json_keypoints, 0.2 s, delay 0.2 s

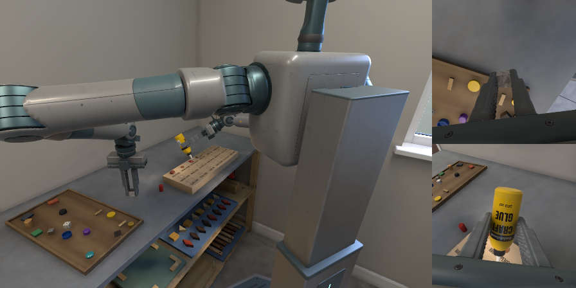R 572 197 161, 20 85 -49, 89 -37 -27, 42. L 364 482 92, -1 1 -100, -41 -91 0, 21. Base. Camera -415 515 614, 82 -41 -40, -44 -90 2
{"right": {"points": [547.0, 95.7, 220.5, 544.0, 208.8, 170.0, 599.1, 185.6, 152.9]}, "left": {"points": [364.6, 481.3, 211.5, 355.6, 463.4, 91.5, 372.4, 500.8, 91.6]}, "base": [0.0, 0.0, 0.000]}

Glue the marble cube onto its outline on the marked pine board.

{"right": {"points": [550.4, 88.4, 220.9, 549.3, 200.8, 169.7, 600.8, 179.0, 153.8]}, "left": {"points": [415.5, 376.1, 207.8, 403.5, 362.0, 87.9, 426.6, 389.9, 87.8]}, "base": [-0.1, 0.0, 0.000]}
